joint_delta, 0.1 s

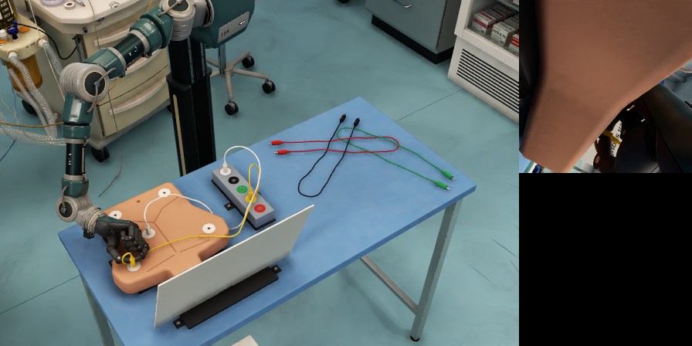R joints 70 87 -141 60 68 68 -49, 391 -674 81, 86 -46 -21, 47 88 -2, 0, tips 17 36 106, 18 57 109, 7 45 62, -10 43 56, -22 42 51. Torso joints 766. Base. Camera 1288 -1212 1340, -48 54 -69, 76 66 -1

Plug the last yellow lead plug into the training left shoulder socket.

R486493492494512511496501t505524483i506476482m500500499r500500499l500500500 B500500500
